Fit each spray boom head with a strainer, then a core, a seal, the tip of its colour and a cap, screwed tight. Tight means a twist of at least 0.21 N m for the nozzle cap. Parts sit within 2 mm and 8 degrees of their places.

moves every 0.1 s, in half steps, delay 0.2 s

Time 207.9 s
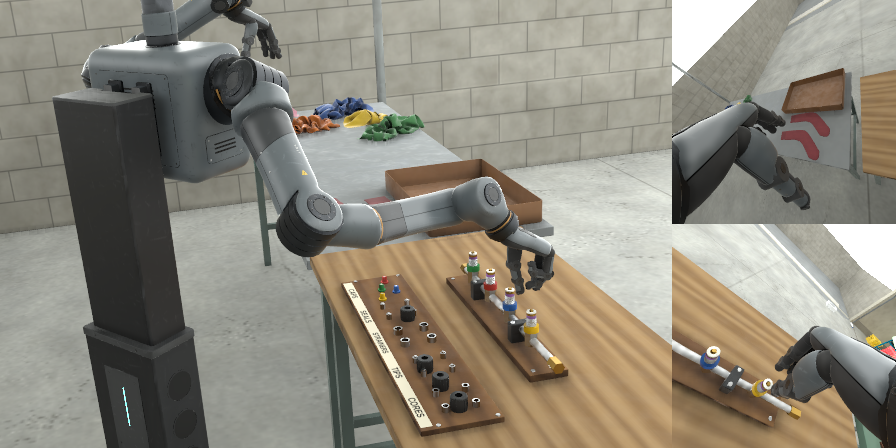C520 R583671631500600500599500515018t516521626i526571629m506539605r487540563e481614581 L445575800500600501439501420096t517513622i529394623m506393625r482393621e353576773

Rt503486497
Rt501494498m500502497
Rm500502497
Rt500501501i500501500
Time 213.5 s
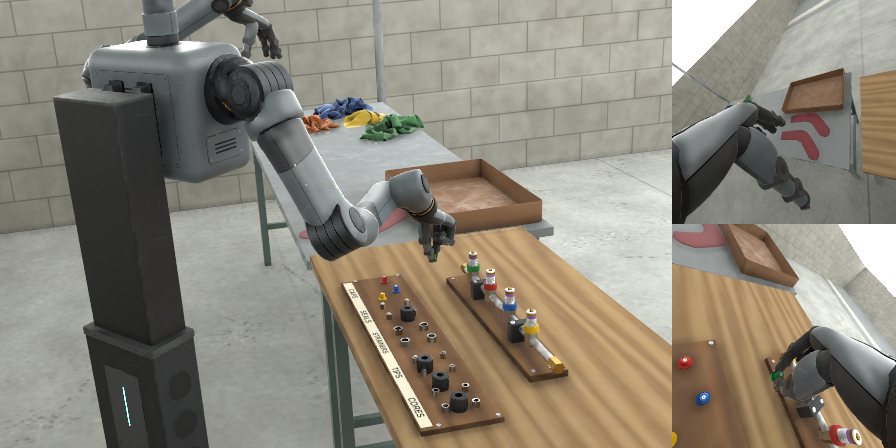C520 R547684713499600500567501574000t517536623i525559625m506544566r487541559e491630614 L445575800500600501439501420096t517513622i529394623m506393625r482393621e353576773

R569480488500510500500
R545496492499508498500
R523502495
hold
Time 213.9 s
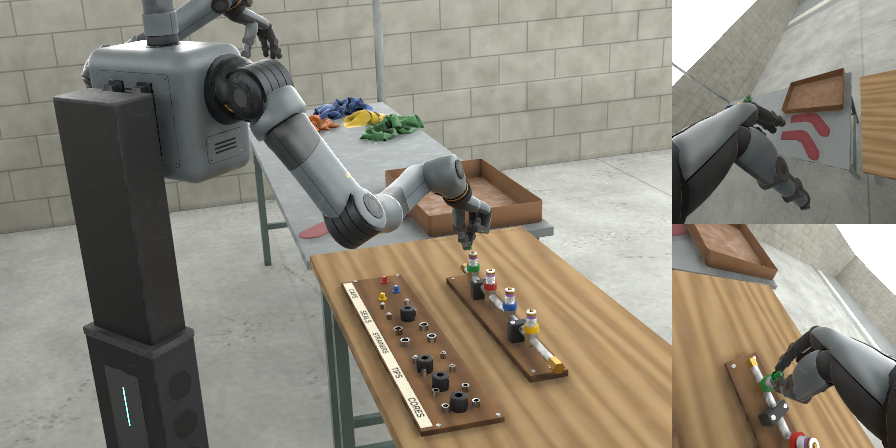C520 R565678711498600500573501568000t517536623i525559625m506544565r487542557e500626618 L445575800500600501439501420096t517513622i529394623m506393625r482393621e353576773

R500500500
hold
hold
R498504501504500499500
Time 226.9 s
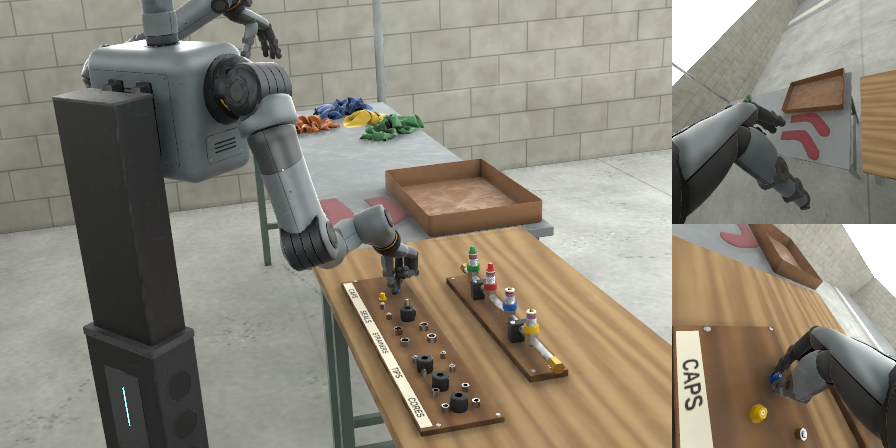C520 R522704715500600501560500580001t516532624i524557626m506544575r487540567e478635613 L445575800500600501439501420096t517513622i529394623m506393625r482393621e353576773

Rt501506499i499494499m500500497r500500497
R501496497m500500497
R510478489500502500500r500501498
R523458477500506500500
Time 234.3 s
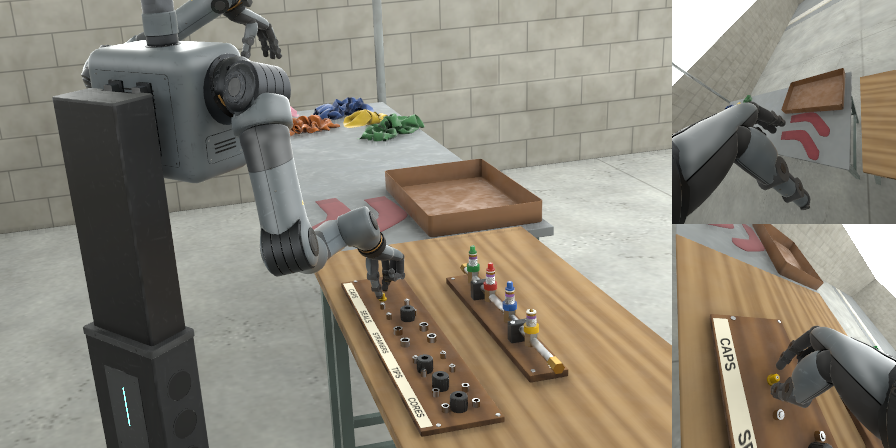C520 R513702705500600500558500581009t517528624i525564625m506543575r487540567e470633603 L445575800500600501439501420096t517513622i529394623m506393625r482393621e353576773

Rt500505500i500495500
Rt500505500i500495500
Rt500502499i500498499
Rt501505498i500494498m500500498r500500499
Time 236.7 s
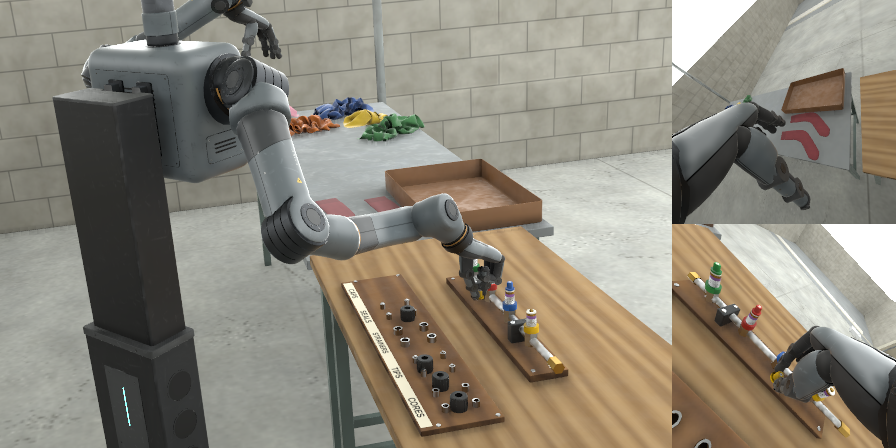C520 R564682651501600501593499537000t516535624i524558625m506545565r487542558e475617582 L445575800500600501439501420096t517513622i529394623m506393625r482393621e353576773

R566482428502522499500
R554488441502518499500
R536498460499512498500
R521506477499506498500
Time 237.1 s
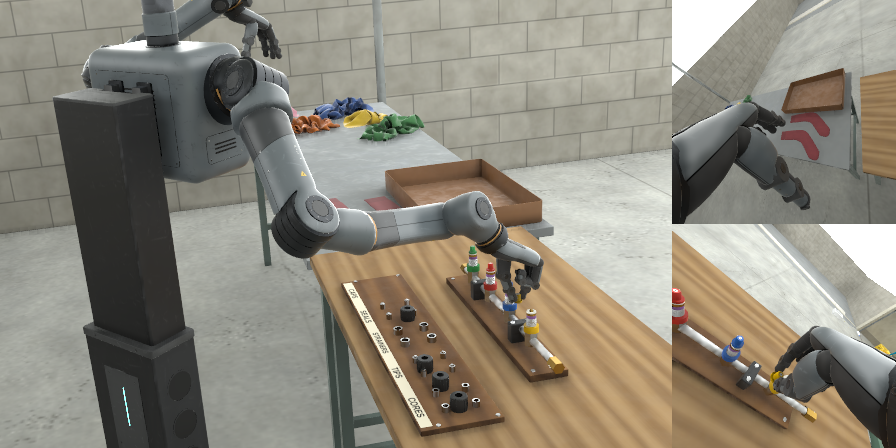C520 R580678634501600501598498520000t516535624i524558625m506545565r487542558e479615581 L445575800500600501439501420096t517513622i529394623m506393625r482393621e353576773

R510508489
R503502498500502500500t503506498
hold
hold
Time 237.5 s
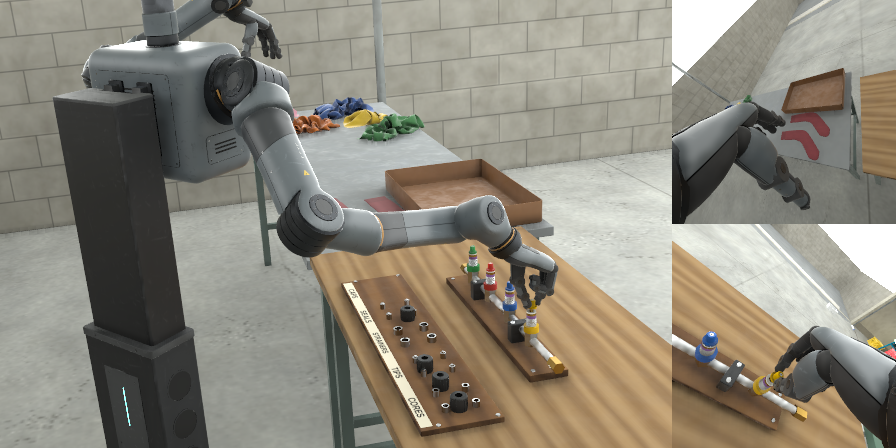C520 R584679629502600501599498516000t516535624i524558625m506545565r487542558e481615581 L445575800500600501439501420096t517513622i529394623m506393625r482393621e353576773

hold
R498506501
R498510504
R499512503
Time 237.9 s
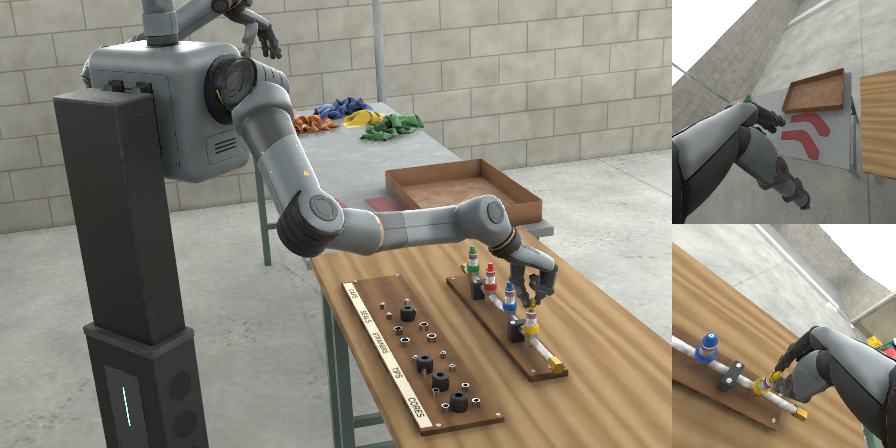C520 R584678629502600501599498516000t517535624i524558625m506545565r487542558e481615582 L445575800500600501439501420096t517513622i529394623m506393625r482393621e353576773

R500510500
R499506498
hold
hold
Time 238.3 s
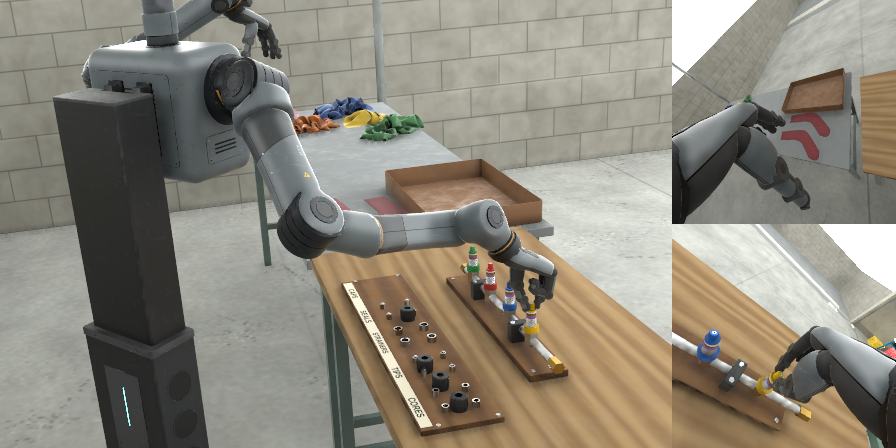C520 R584681630502600501599498516000t517535624i524558625m506545565r487542558e481616583 L445575800500600501439501420096t517513622i529394623m506393625r482393621e353576773

hold
Rt501503499i500496499
Rt500501500i500499500
Rt500499500i500501500
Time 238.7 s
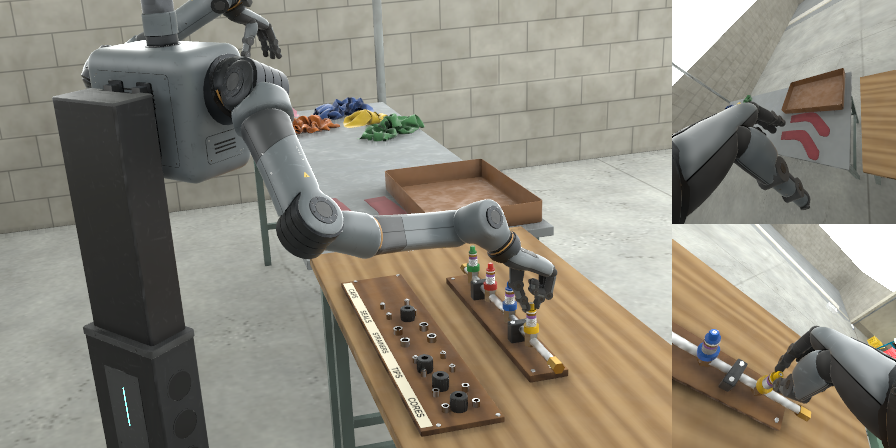C520 R584681630502600501599498516000t517535624i524558625m506545565r487542558e481616583 L445575800500600501439501420096t517513622i529394623m506393625r482393621e353576773

Rt500498500i500502500
Rt500498500i500503500
Rt500497500i500503500
Rt500494500i500507500m500499504r500499503
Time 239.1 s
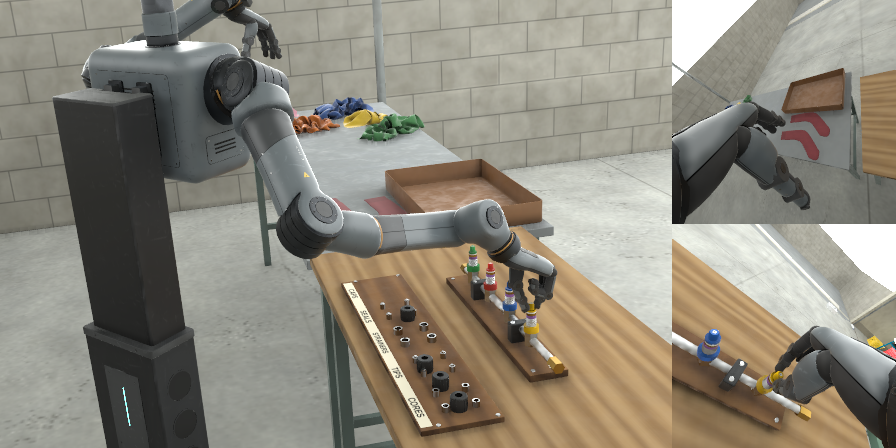C520 R584681630502600501599498516003t517533624i525559625m506545565r487542558e481616583 L445575800500600501439501420096t517513622i529394623m506393625r482393621e353576773

Rm500500506r500499505
Rt500497500i500503500m500499507r500499506
Rm500500505r500499505
Rm500500504
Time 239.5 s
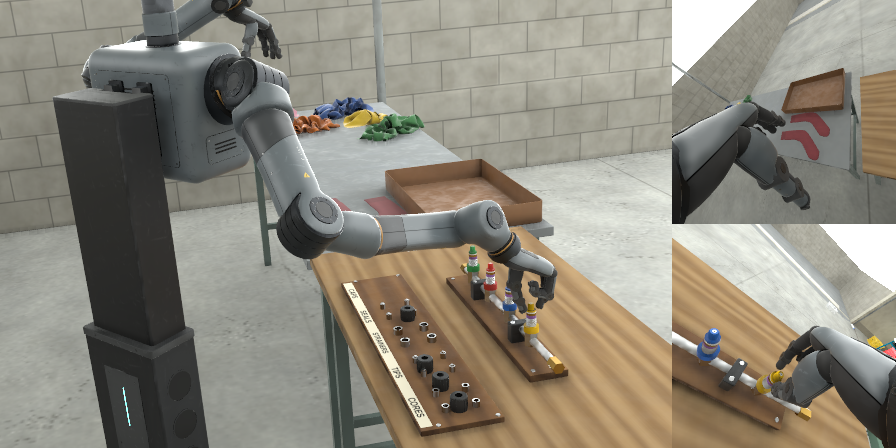C520 R584681630502600501599498516011t517527624i525566625m506544570r487541562e481616583 L445575800500600501439501420096t517513622i529394623m506393625r482393621e353576773

R500498500r500500502
R500484500
R500456500r500500501
R500444500
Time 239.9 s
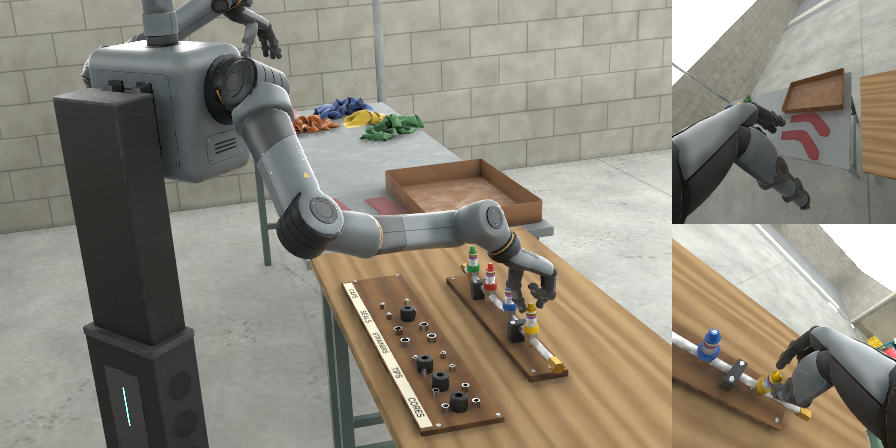C520 R584680630502600501599498516011t516527624i525565625m506544574r487540566e481616583 L445575800500600501439501420096t517513622i529394623m506393625r482393621e353576773

R500452500
R500470500e506482487
R501486502
hold
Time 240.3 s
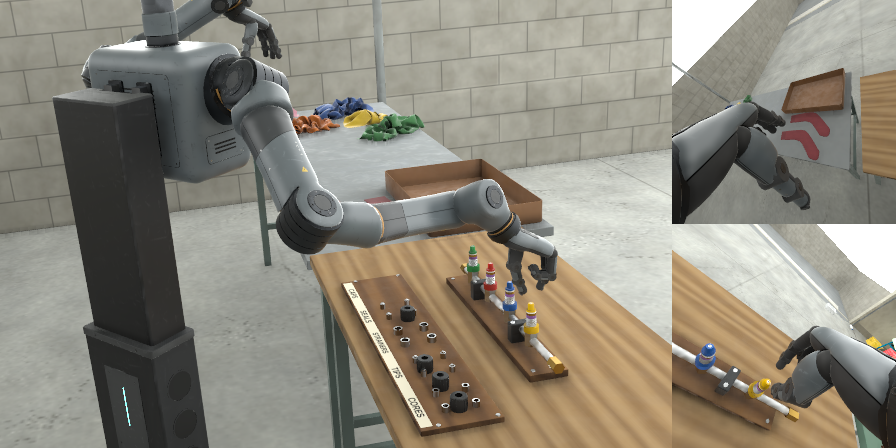C520 R584670630502600501599498516011t516527624i525565625m506544575r487540567e481612580 L445575800500600501439501420096t517513622i529394623m506393625r482393621e353576773

hold
hold
Rt500499500i500502500m500500501
Rt500491502i501512502m500501512
Rt500477502i502526502m500515535
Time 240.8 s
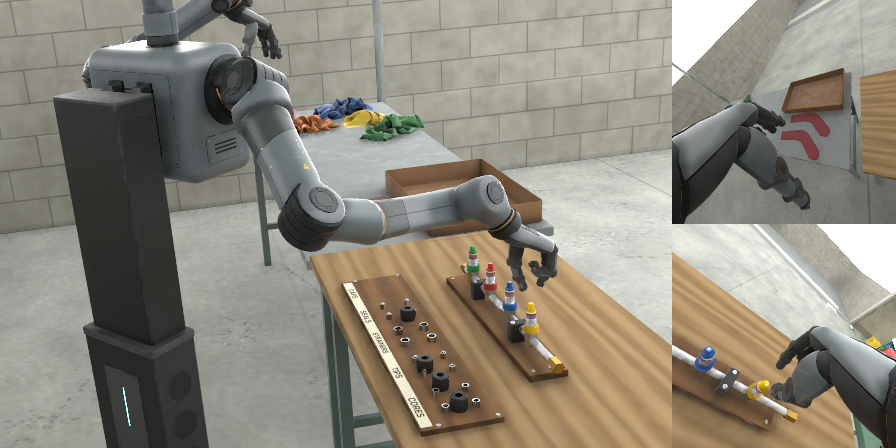C520 R584669630502600501599498516011t516527624i525565625m506544575r487540567e482611579 L445575800500600501439501420096t517513622i529394623m506393625r482393621e353576773

Rt500467500i503535499m500537546
Rt501468497m500558537
Ri502516496m500545517
Ri501507498m500528502
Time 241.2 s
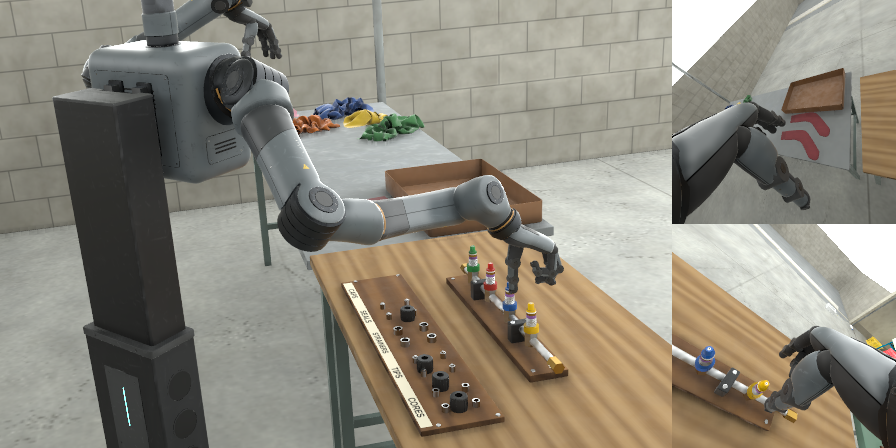C520 R584669630502600501599498516061t516502625i528596627m506565616r487540567e482611579 L445575800500600501439501420096t517513622i529394623m506393625r482393621e353576773

Rt500496499m500513499
hold
hold
hold
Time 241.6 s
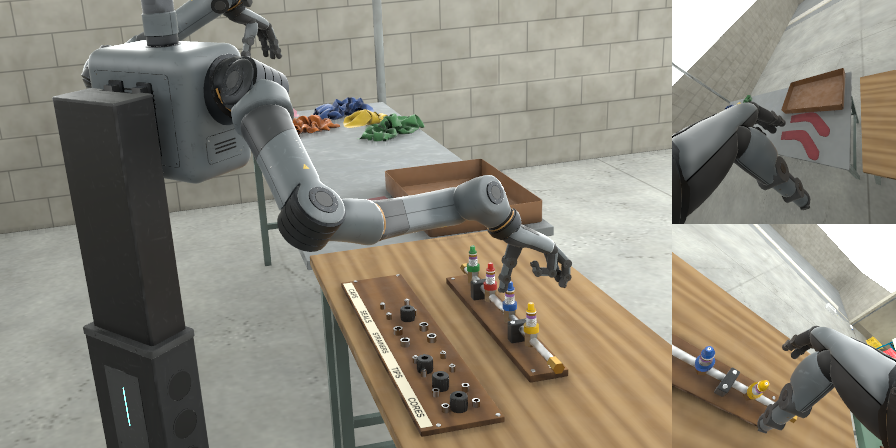C520 R584669630502600501599498516096t517487622i529606624m506605625r487540567e482611579 L445575800500600501439501420096t517513622i529394623m506393625r482393621e353576773

hold
R484498482500508500500t500503501i500498501m500497500
R464498464500520500500t500509502i499493501
R445516445500530500500i500496501m500495500
R431536431498538501500t500509501i499495500m500493500
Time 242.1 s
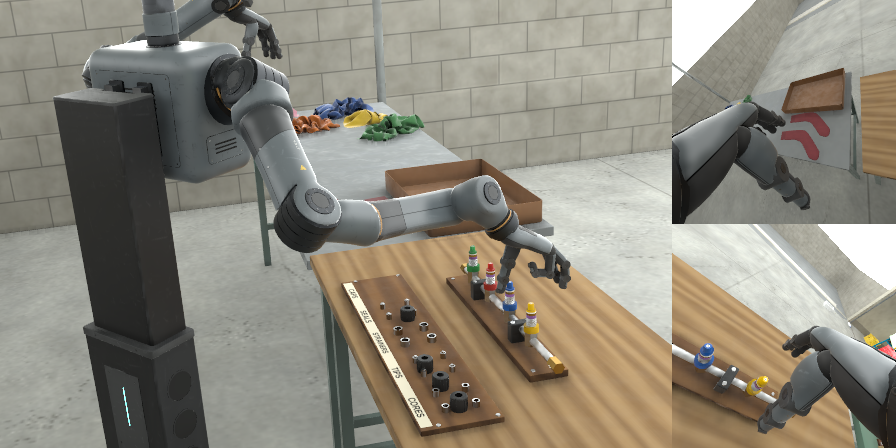C520 R582669627502600501599498511096t517488622i529605624m506606625r487540567e480611578 L445576800500600501439501420096t517513622i529394623m506393625r482393621e353576773

R425546422498544501500t499506500i499494499m500489500
R424550421501544502500t499507500i499492499m500488500
R425550422501544502500t500510500i499491499m500488500e416514514
R425550422498544501500t500507500i499490500m500488500e424510519
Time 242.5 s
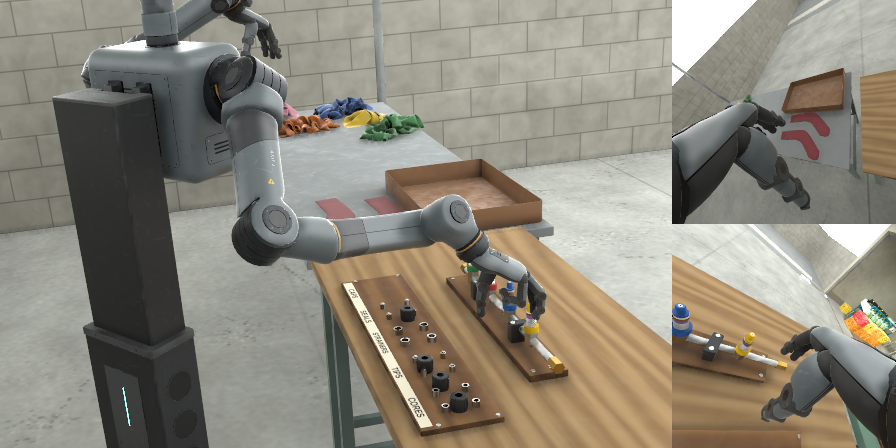C520 R567677612501600501598499481080t517499624i528595625m506596625r487540567e463616578 L445575800500600501439501420096t517513622i529394623m506393625r482393621e353576773

R426550424498542501500t500510500i499489500m500489500e430510524
R431548428498540501500t500503500i500499500m500499500e439510528
R442542440498534501500t500508500i500499500m500499500r500500498e454508525
R453538454498526501500t500502500i500497500m500496500r500501500e472500511
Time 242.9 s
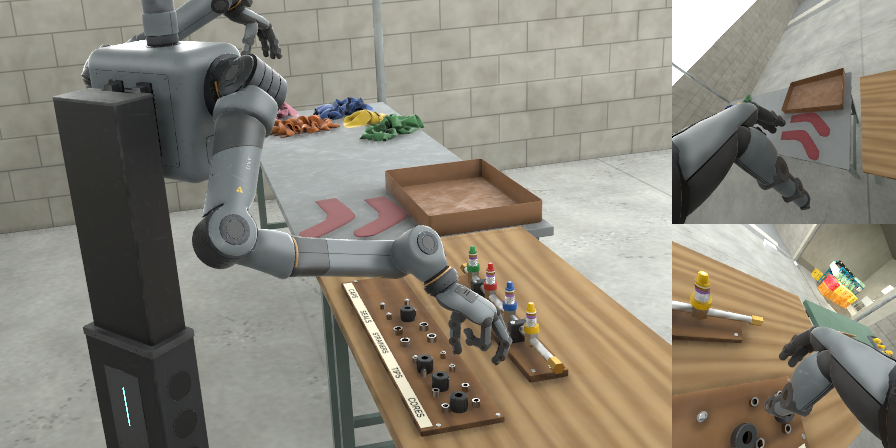C520 R550688594501600500587500450057t517509624i527582625m506582625r487540567e445619582 L445575800500600501439501420096t517513622i529394623m506393625r482393621e353576773

R470532469498516501500t500507500i499494500m500495500r500500501e488498503
R484528482500510500500t500504500m500495500r500500501e496504505
Rt500504500i500495500m500495500
R499504498t500503500i500496500
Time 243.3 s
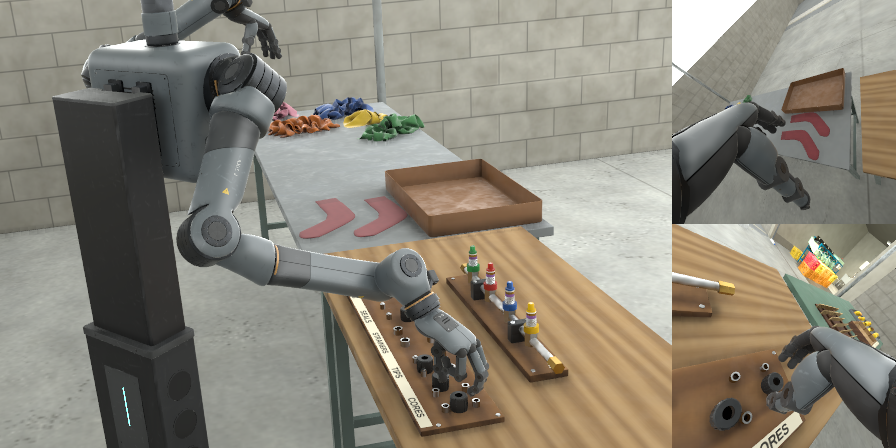C520 R541696585500600500577500436049t517514624i527579625m506579625r487540567e438619585 L445575800500600501439501420096t517513622i529394623m506393625r482393621e353576773

Rt500501500i500498500m500499500
Rt500506499i500497499m500497499r500500498
Rt500500499i500499500m500499500r500500501
Rt500504500i500497500m500497500r500500499
Rt500499500i500500501m500501500r500500501
Rm500501500
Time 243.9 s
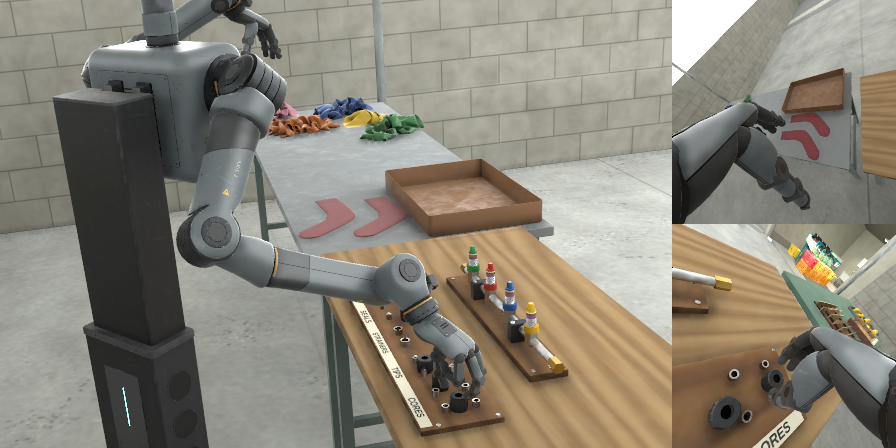C520 R541697585500600500576500435038t517519623i526574625m506574624r487540566e438620586 L445575800500600501439501420096t517513622i529394623m506393625r482393621e353576773

R500502500t500499500i500501500m500501500
R502510499501500502500
R504520499t500502500i500495499m500497500
R504524499t500504501i499494500m500495500
R501520502t500504500m500495500
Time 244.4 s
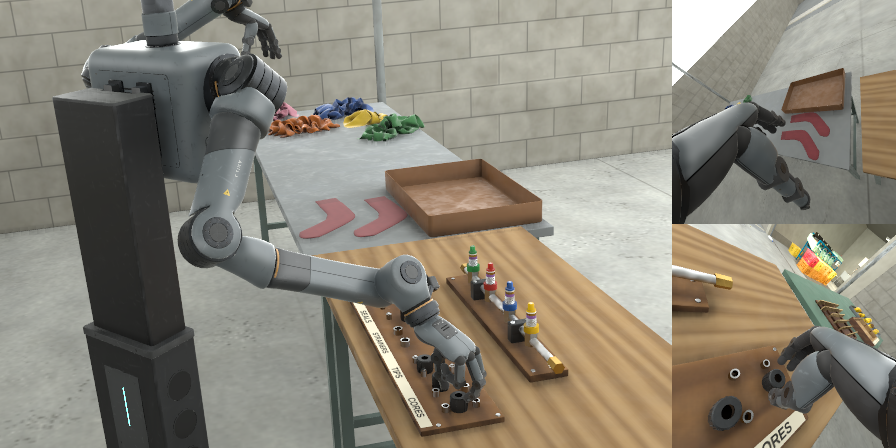C520 R541698585500600500576500435039t517519623i526574625m506575625r487540567e438620586 L445575800500600501439501420096t517513622i529394623m506393625r482393621e353576773

R498512501t500504500i500495500m500495500
Rt500505500i499494500m500495500
R499500498i499494500m500495500
Rt500499500i500499500m500495500
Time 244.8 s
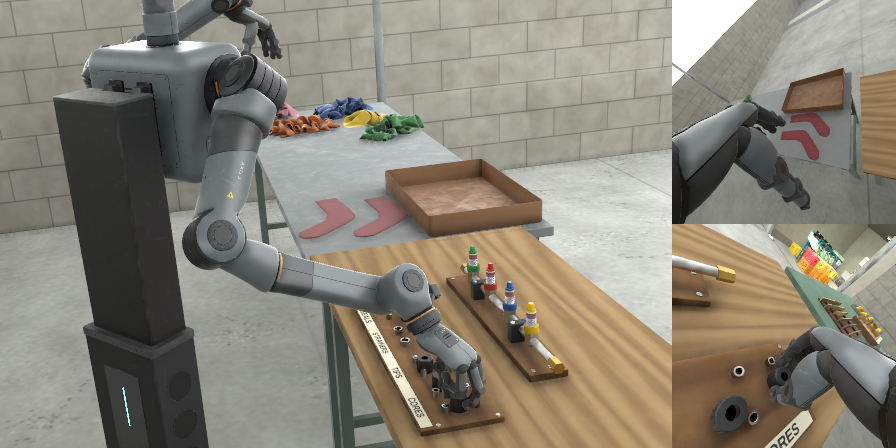C520 R542702585499600500576501435028t517523623i525567625m506568625r487540567e439621587 L445575800500600501439501420096t517513622i529394623m506393625r482393621e353576773

Rt500504499i500497499m500499499
Rt501511497i500495498m500497498r500500498
Rt501516496i499493498m500496498r500500497
Rt501512498i500494499
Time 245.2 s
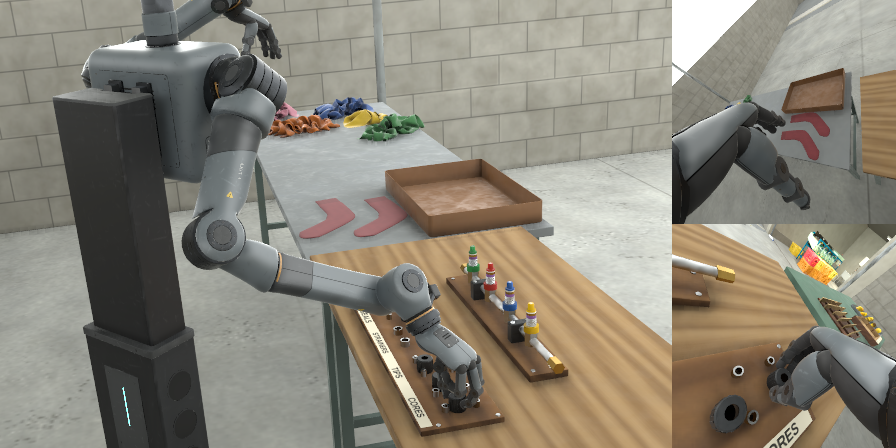C520 R541702585500600500576500435025t517523624i525565625m506566625r487540567e439621587 L445575800500600501439501420096t517513622i529394623m506393625r482393621e353576773

R500496500t501512498r500500497
R500478500i499493498m500494498r500500497
R500462500
R500462500r500500497
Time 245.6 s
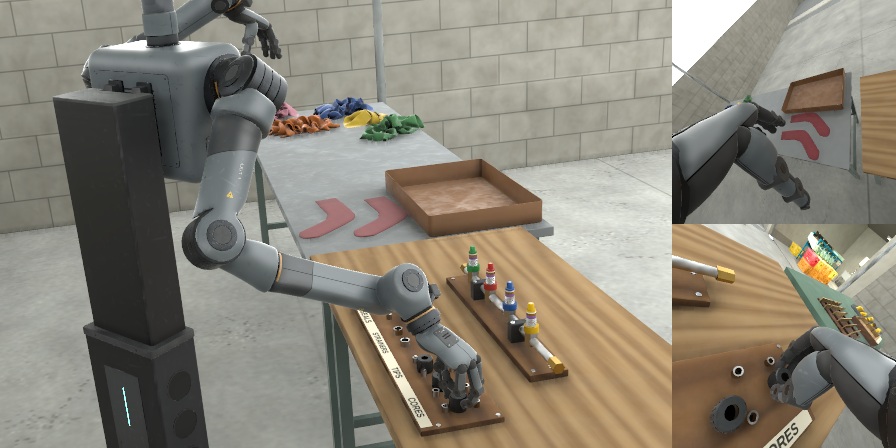C520 R541701585499600500576501435023t517526623i525565625m506566624r487540563e439621587 L445575800500600501439501420096t517513622i529394623m506393625r482393621e353576773

R501470502t502513497
R500484500r500500497
Rr500501497
R500500500t502514497
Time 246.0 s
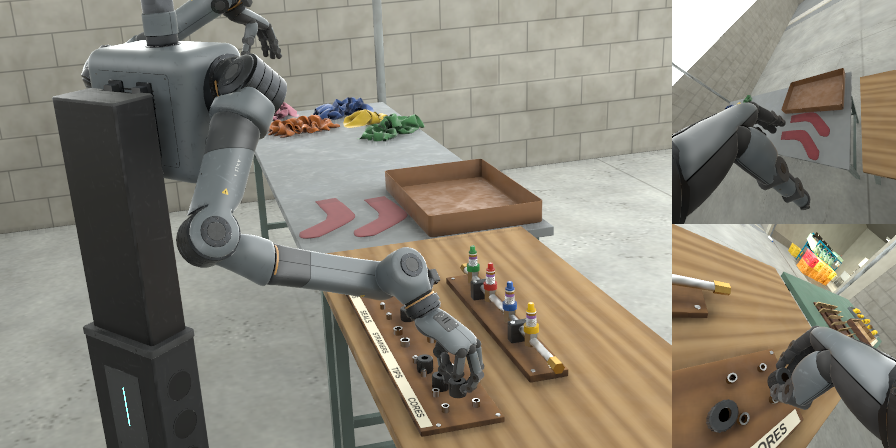C520 R542694585500600500576500435023t517525624i525564625m506566624r487540560e438619585 L445575800500600501439501420096t517513622i529394623m506393625r482393621e353576773

Ri499493498m500494498
Rt501514496r500501499
Rt501515496i499492498m500493498r500502499e493520529
Re485540560
R500500500m500493497e485546576
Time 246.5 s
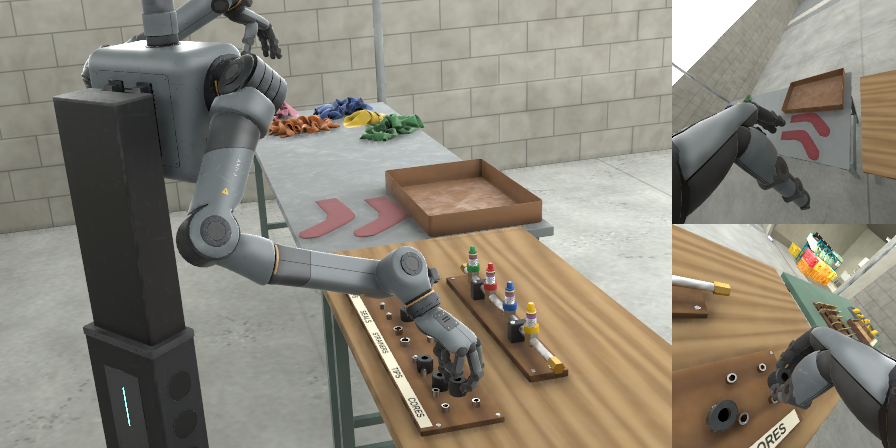C520 R541694585500600500576500435023t517526624i525564625m506566624r487541557e438619585 L445575800500600501439501420096t517513622i529394623m506393625r482393621e353576773

R500500500498502501500t502515496e490542580
Re496538582
Re500534581
Re505528573
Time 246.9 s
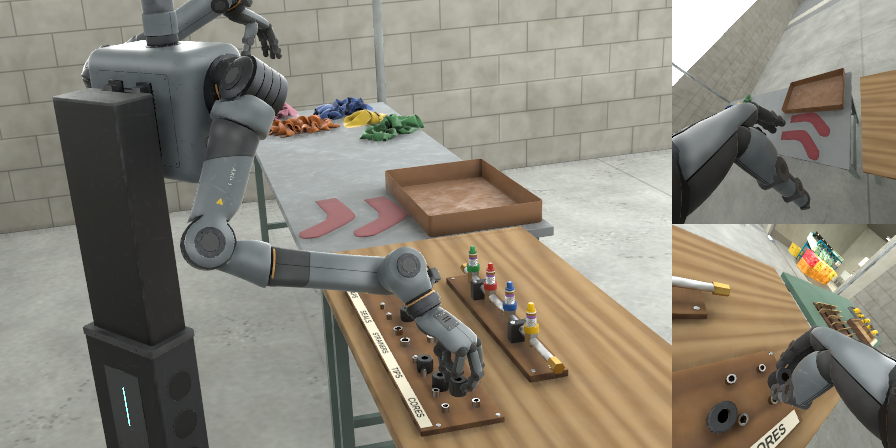C520 R542694585499600500576501435023t517526623i525564625m506566624r486543556e435628600 L445575800500600501439501420096t517513622i529394623m506393625r482393621e353576773

hold
hold
R500500500
hold
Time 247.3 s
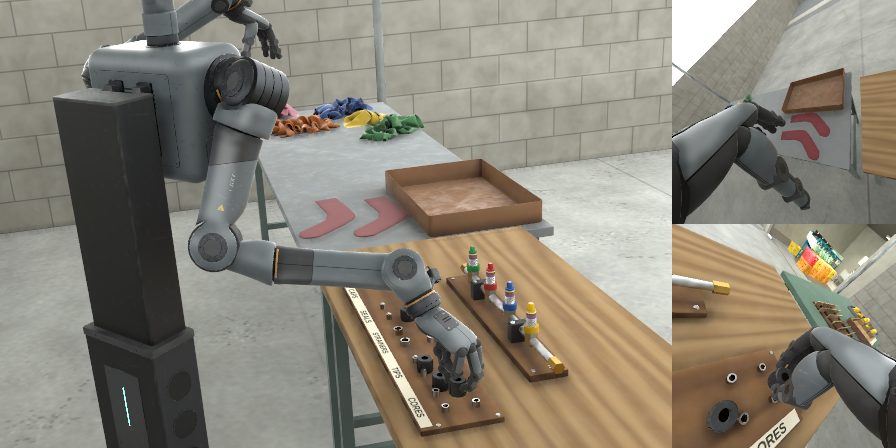C520 R542694585499600500575501434023t517526623i525564625m506566624r486543556e435633614 L445576800500600501439501420096t517513622i529394623m506393625r482393621e353576773

hold
R508486509500486500500e495492477
R516472518500468500500e491478442
R524470525500452500500e496466417
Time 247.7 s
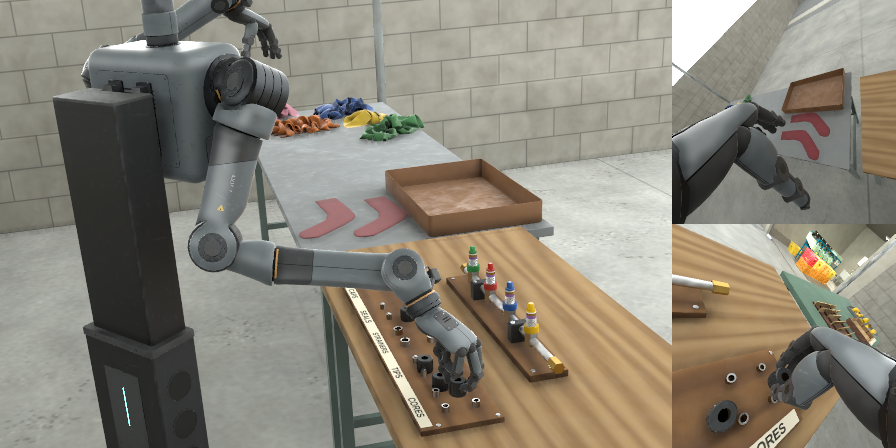C520 R542694585499600500575500434023t517526623i525564625m506566624r486543556e435633614 L445575800500600501439501420096t517513622i529394623m506393625r482393621e353576773

R528474532500440500500e505462413
R530476535501436502500e516458415
R533480536503434501500e530454414
R534482537502434499500e540448412
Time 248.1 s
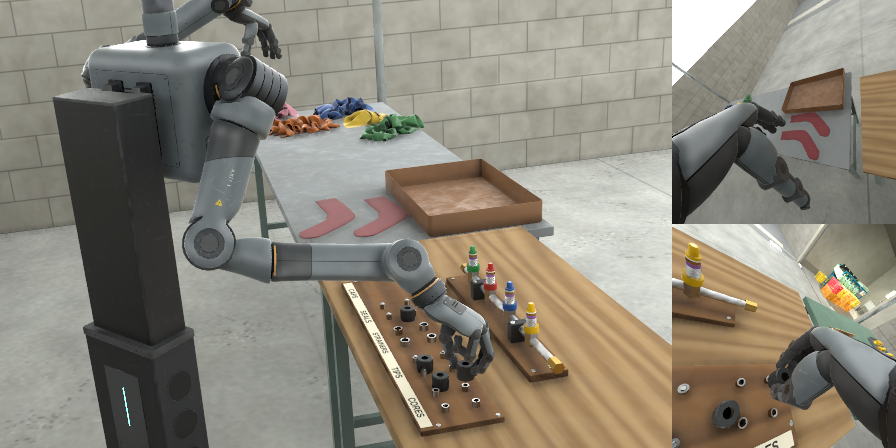C520 R546688590500600499593500463023t517526623i525564625m506566624r486543556e435627599 L445575800500600501439501420096t517513622i529394623m506393625r482393621e353576773

R534482537500434500500e553440413
R533482536501434502500e566432418
R532482534503434501500
R533482536503434501500
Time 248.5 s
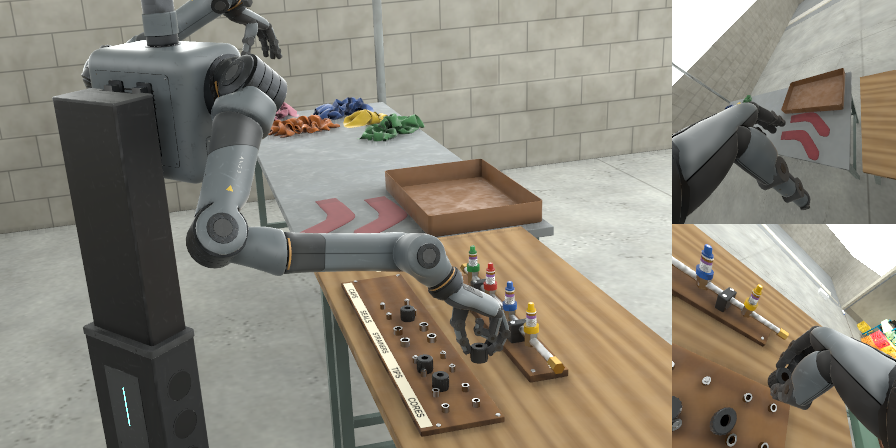C520 R554684598500600498599500512023t517526623i525564625m506566624r486543556e444616580 L445576800500600501439501420096t517513622i529394623m506393625r482393621e353576773

R534482537501434502500
R536480536500434500500e600432473
R535482535500436500500e589462497
R534480537501436502500
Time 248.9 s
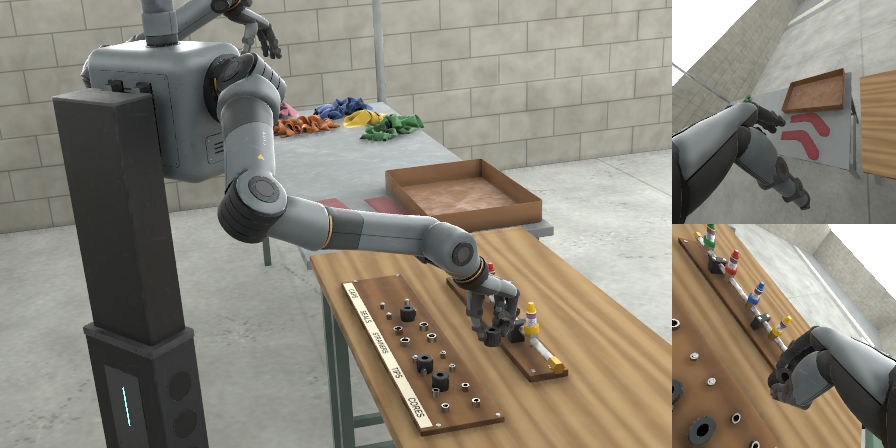C520 R560680606500600499581501559023t517526623i525564625m506566624r486543556e463599566 L445575800500600501439501420096t517513622i529394623m506393625r482393621e353576773

R534480537501434502500
R534480537500434500500
R534480537500434500500
R533482536500434500500
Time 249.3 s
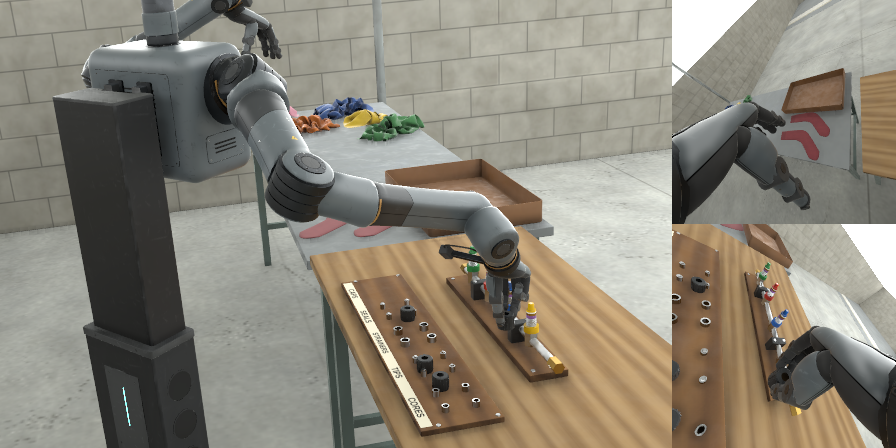C520 R568677614500600499543501590023t517526623i525564625m506566624r486543556e481594568 L445575800500600501439501420096t517513622i529394623m506393625r482393621e353576773

R533482536500436500500
R533484536500436500500
R532486534498436501500
R527490530498444501500
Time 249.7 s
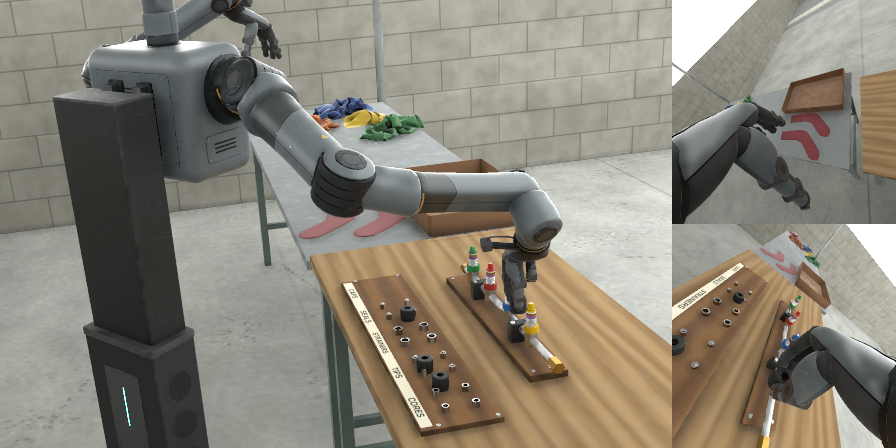C520 R575673622501600499494501600023t517526623i525564625m506566624r486543556e498597579 L445575800500600501439501420096t517513622i529394623m506393625r482393621e353576773

R524494525500454500500
R516500518500466500500
R510506512498478501500
R503506505498490501500
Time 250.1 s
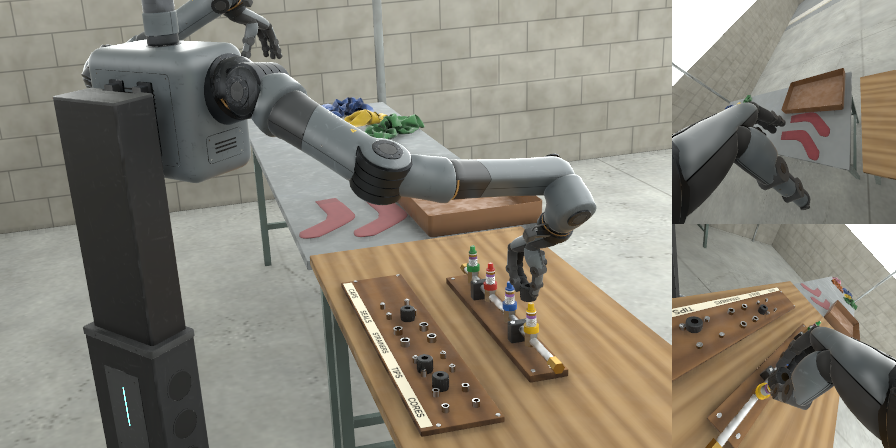C520 R581671629501600500453501588023t517526623i525564625m506566624r486543556e513598594 L445576800500600501439501420096t517513622i529394623m506393625r482393621e353576773

hold
hold
hold
hold
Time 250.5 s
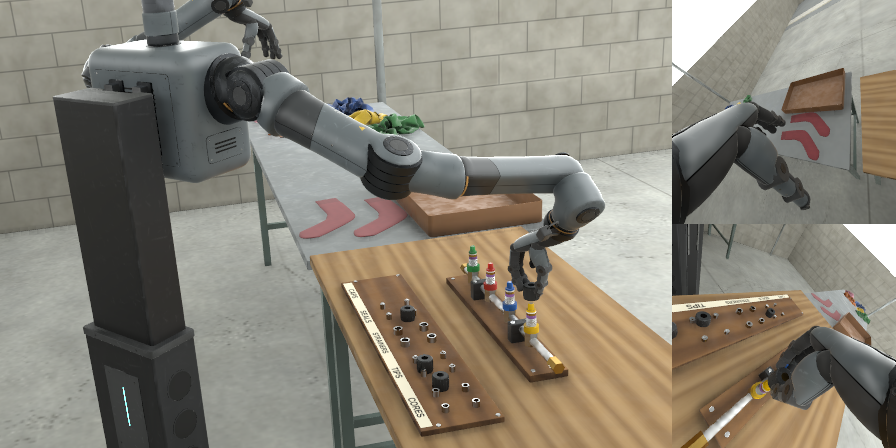C520 R583671631501600499444501583023t517526623i525564625m506566624r486543556e517598599 L445576800500600501439501420096t517513622i529394623m506393625r482393621e353576773

hold
R501508497
R499516496
R499518498
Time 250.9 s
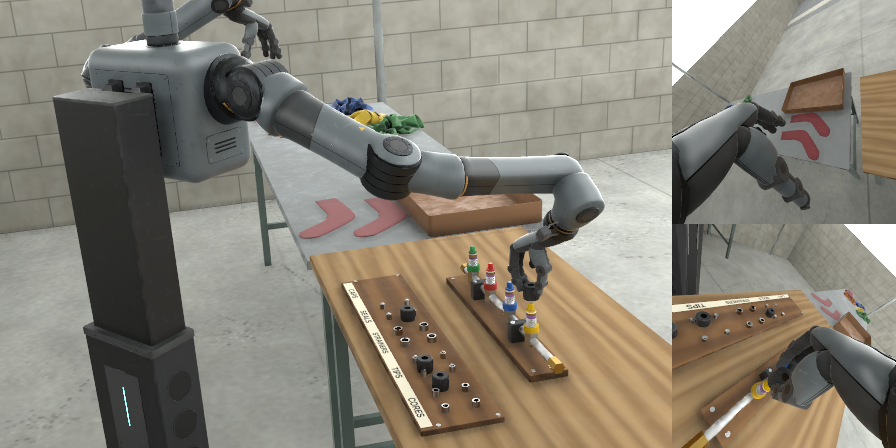C520 R583672631501600499444501583023t517526623i525564625m506566624r486543556e517598599 L445575800500600501439501420096t517513622i529394623m506393625r482393621e353576773

R499520498
R500526500
R500532500
R500530500
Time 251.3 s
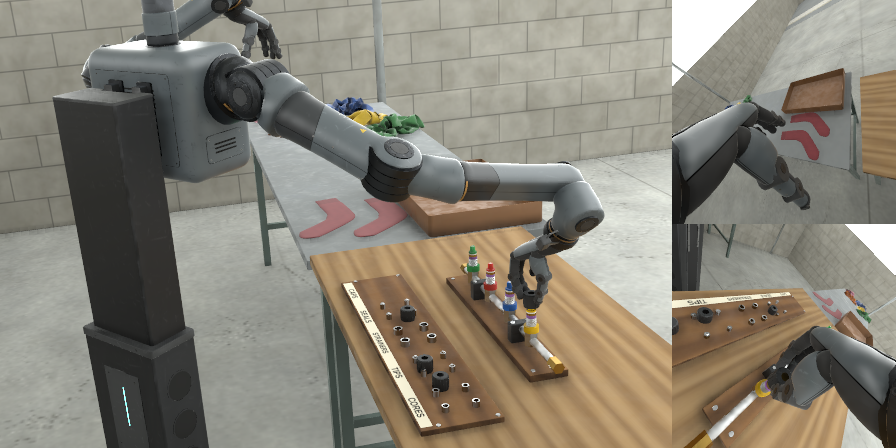C520 R583676630501600499444501583023t517526623i525564625m506566624r486543556e517600601 L445575800500600501439501420096t517513622i529394623m506393625r482393621e353576773

R499524498
R500514500
hold
hold
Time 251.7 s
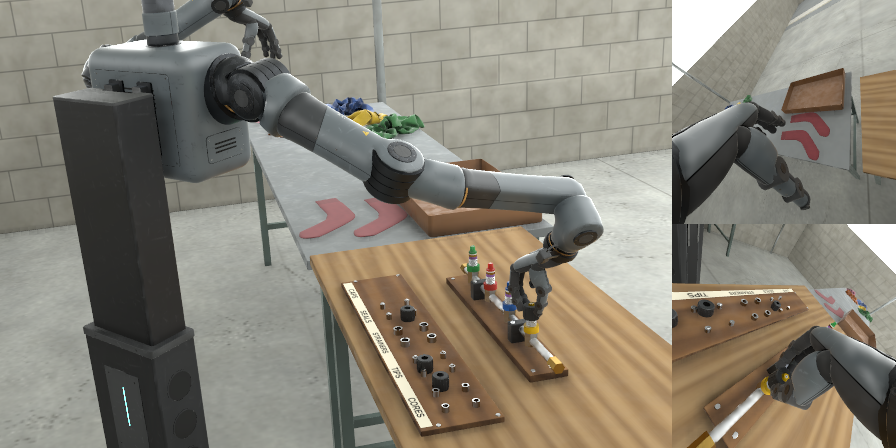C520 R583682630501600499444501583022t517526623i525564625m506566624r486543556e518602606 L445576800500600501439501420096t517513622i529394623m506393625r482393621e353576773

hold
hold
R500500500499546498500t501519495i499490497m500491497
R501502502501594497500t501520494e431504395
R500500500502612496500 L499498496
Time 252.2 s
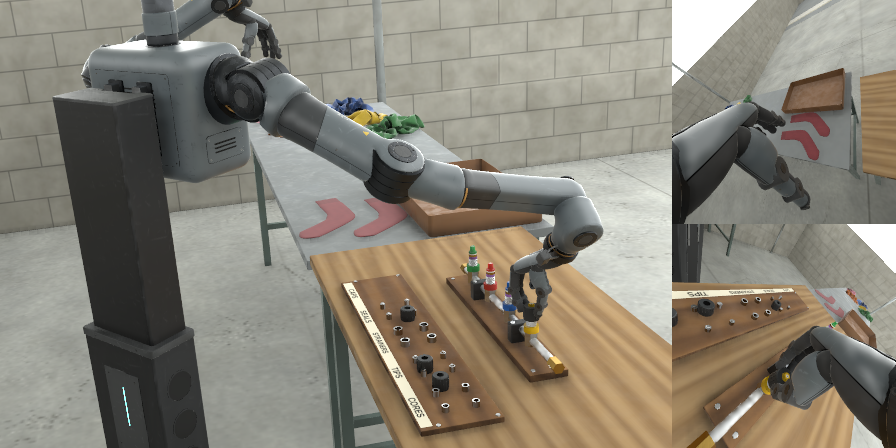C520 R583682630501600499444501583022t517526623i525564625m506566624r486543556e518602606 L445575800500600501439501420096t517513622i529394623m506393625r482393621e353576773

R503500501503612498500 L501498497
R504502502502598499500
R504502502501584497500
R504502502501580497500e447512470
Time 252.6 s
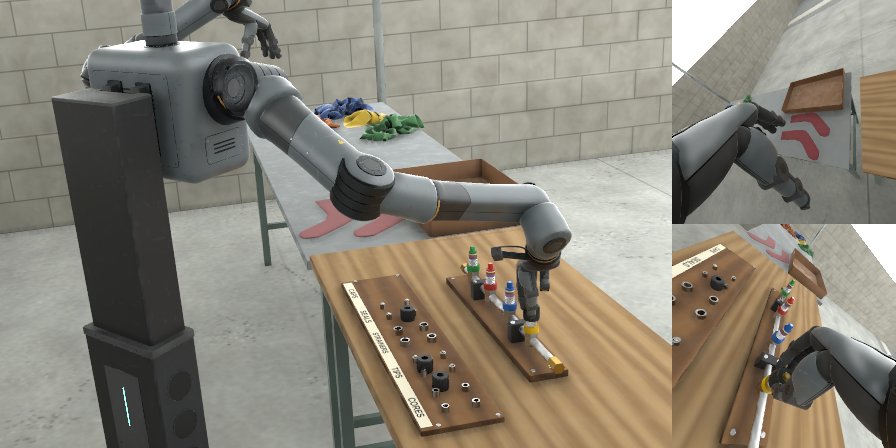C520 R582682631501600499517501598022t516527623i525564625m506567624r486543556e502602585 L445575800500600501439501420096t517513622i529394623m506393625r482393621e353576773

R503502501501578497500e441544491 L503500498
R503500501502576496500
R504502502502578496500
R506502501502588499500
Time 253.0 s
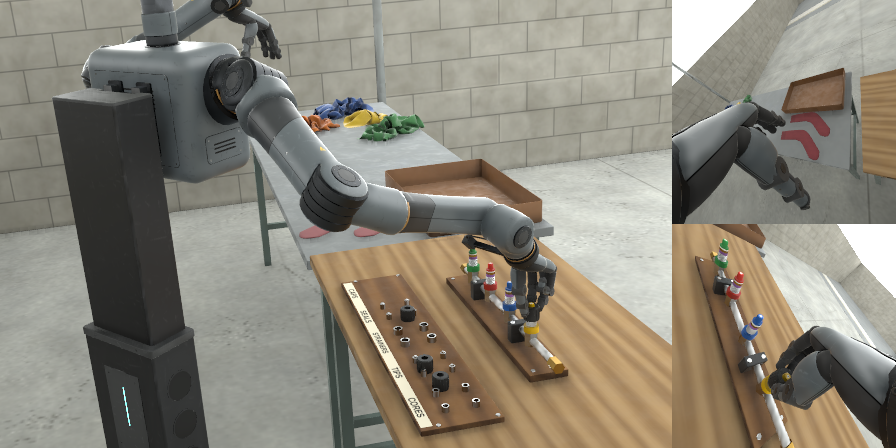C520 R583682631500600498571501570022t516527623i525564625m506566624r486543556e491605578 L445576800500600501440501420096t517513622i529394623m506393625r482393621e353576773

R504502502500598500500 L498500501
R503502501499606498500
R503502501499612498500
R502502499499616498500
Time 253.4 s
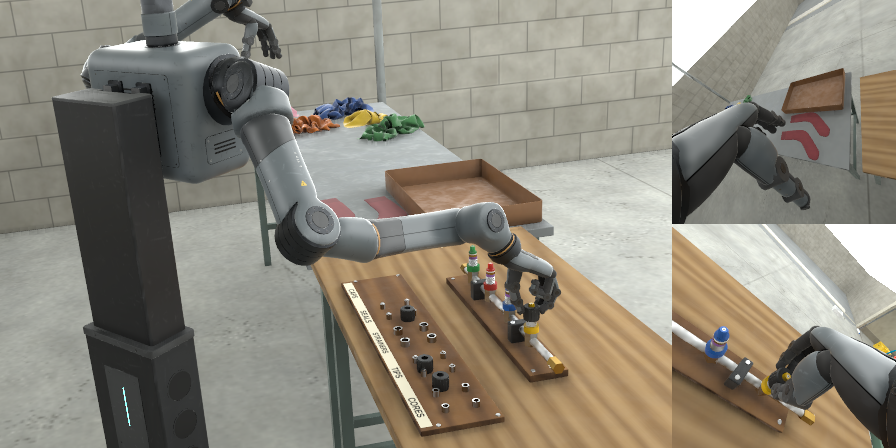C520 R583682632500600500599500511022t516527623i525564625m506566624r486543556e479623590 L445575800500600501439501420096t517513622i529394623m506393625r482393621e353576773

R501502497498616501500
R501502497498614501500t504519494m500489496e558508610 L500500500
R501502497498614501500
R499500498500614500500
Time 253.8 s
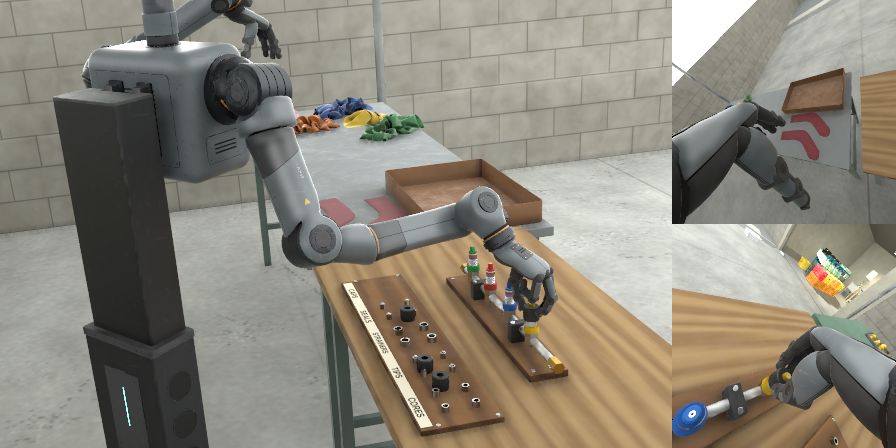C520 R584682631500600500573500432022t516527623i525564625m506567625r486543556e481635616 L445575800500600501439501420096t517513622i529394623m506393625r482393621e353576773

R499500498500614500500
R499500498499612503500
R499500498501608502500t502516496i499491497m500492497
R497500499501572502500t501507499i500496499m500496499
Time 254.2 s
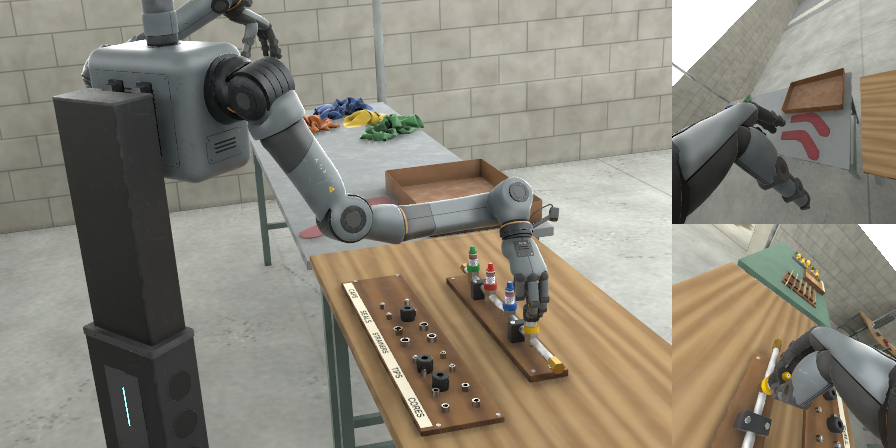C520 R585683631501600500495500400021t517527623i525564625m506566624r486543556e497630638 L445575800500600501439501420096t517513622i529394623m506393625r482393621e353576773

R497498502501528502500t500499500i500501500m500501500
Rt500499500i500501500
Rt500499500i500502500m500502500
Rt500498500i500502500m500502500
